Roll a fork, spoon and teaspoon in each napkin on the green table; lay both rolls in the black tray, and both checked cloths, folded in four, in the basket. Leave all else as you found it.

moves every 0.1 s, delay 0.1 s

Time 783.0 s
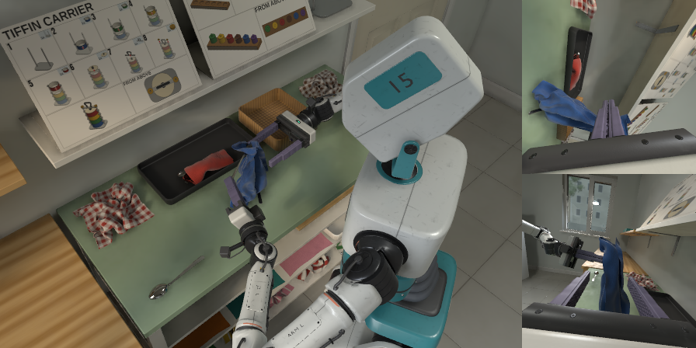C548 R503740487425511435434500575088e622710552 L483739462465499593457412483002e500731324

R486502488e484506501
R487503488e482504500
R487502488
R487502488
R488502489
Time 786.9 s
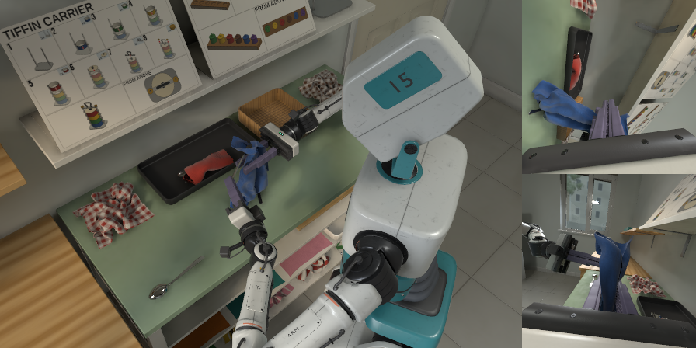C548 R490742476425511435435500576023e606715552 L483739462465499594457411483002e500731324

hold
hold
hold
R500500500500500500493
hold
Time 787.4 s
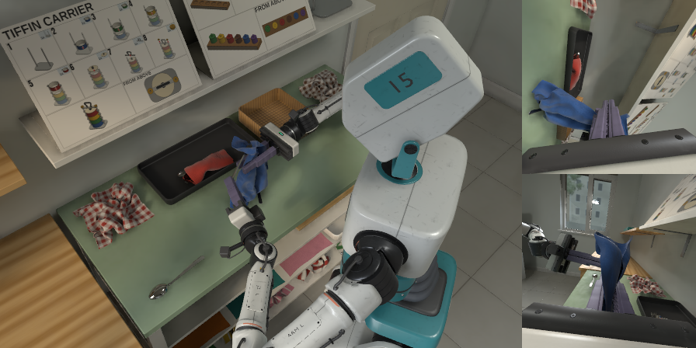C548 R490742476425511435435500576016e606715552 L483739462465499594457411483002e500731324

R500500500500500500497
hold
R500500500500500500497
hold
hold
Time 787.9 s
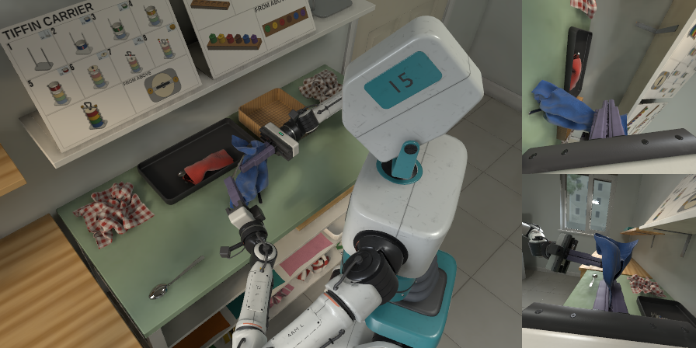C548 R490742476425511435435500576003e606715552 L483739462465499594457411483002e500731324

R500500501500500500504
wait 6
L500500500500500500510
L500500500500500500507
hold
hold
hold
hold
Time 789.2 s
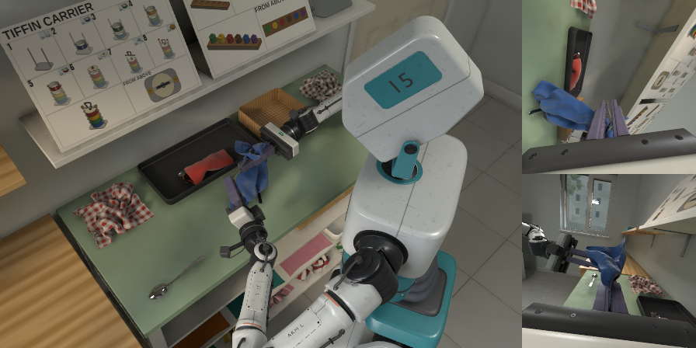C548 R490742476425511435435500576003e606715552 L483739462465499594457411483008e500731324

L500499500500500500505
L499499501
L499499503
L499499504
L499499505
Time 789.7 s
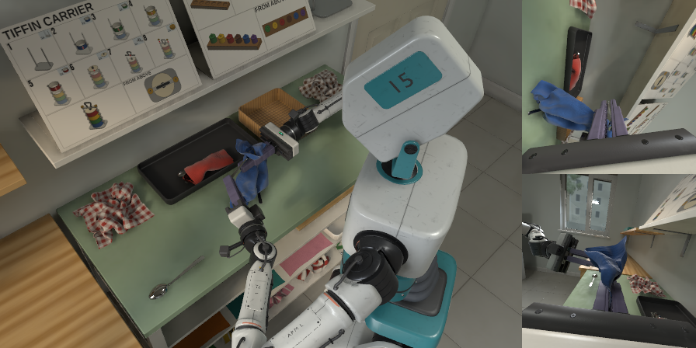C548 R490742476425511435435500576003e606715552 L483739462465499594457411483012e500731325

L500498505
L501498506
L503497508
L504497509
L505496509
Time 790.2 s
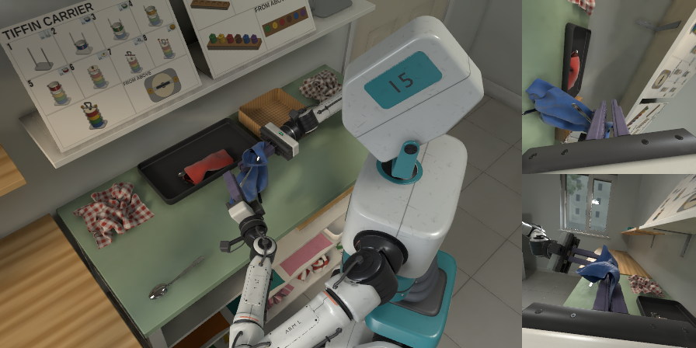C548 R490742476425511435435500576003e606715552 L483737466465499593457411483012e498731328

L504496508e493496510
L505496508
L504496509
L504496509
L504496509
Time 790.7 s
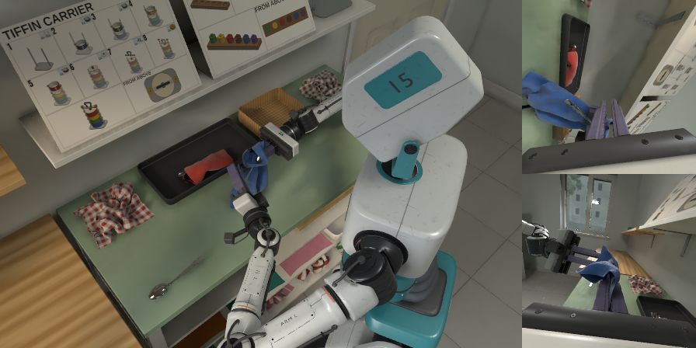C548 R490742476425511435435500576003e606715552 L485735470465499594457411483012e494730334

L505497508
L505496508
L505496509
L503497507
L501499503
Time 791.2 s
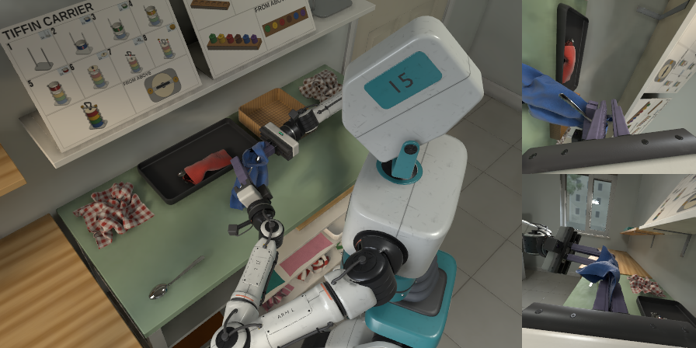C548 R490742476425511435435500576003e606715552 L488733475465499594457411483012e492731340

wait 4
L500500499
hold
hold
hold
L499500498500501502500
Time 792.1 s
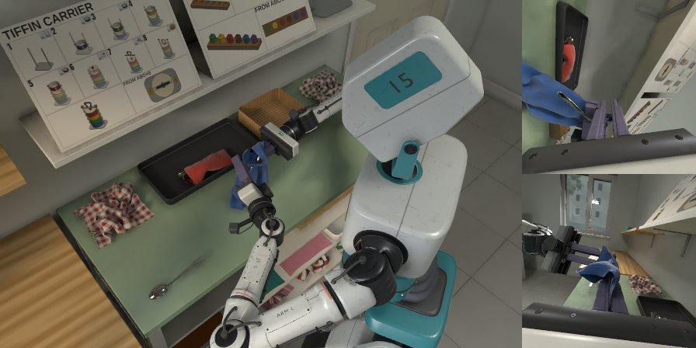C548 R490742476425511435435500576003e606715552 L488733476465499594457411483012e492731340

L499500495499502504500
L498500491498503507500
L497500487497505510500
L496500485496506513500
L496499484496506515503
